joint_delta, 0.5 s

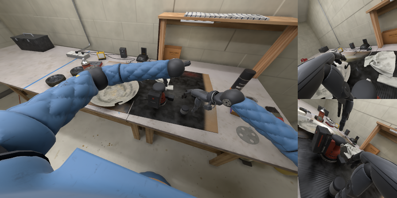R joints 57 36 -60 100 54 -51 19, 558 -78 119, 8 22 -97, 77 61 20, 83, tips 17 -3 124, 28 97 125, 6 97 125, -13 40 66. L joints 82 17 -80 92 24 -115 118, 609 130 227, 38 9 -92, -51 -81 -29, 96, tips 17 25 116, 30 -118 116, 6 -120 117, -19 -119 113. Torso joints 418. Camera 118 25 562, 65 22 -73, 31 -95 0

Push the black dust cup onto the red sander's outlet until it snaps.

R537484445578345419484499t500500500i500499500m500499500r500500499 L458476484464467515529500t500501499i500500500m500500500r500500500
